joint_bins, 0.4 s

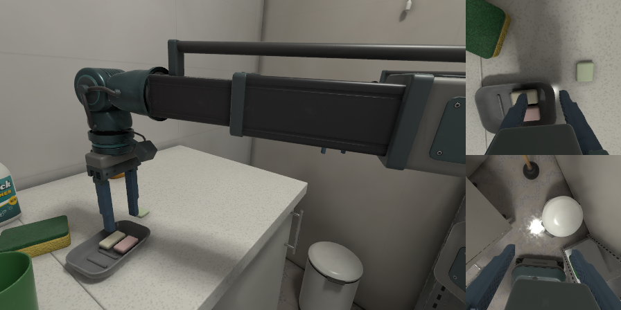R joints -14 180 163 0 -90 14, 771 15 914, 0 0 -100, 0 -100 0, 80. L joints 59 145 104 0 -90 -4, 386 727 913, 0 0 -100, 82 -57 0, 45. Torso joints 663. Camera -26 605 1187, 92 -20 -33, -19 -98 6

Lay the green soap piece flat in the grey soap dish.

128 128 128 128 128 128 255 110 136 136 129 128 139 144 128
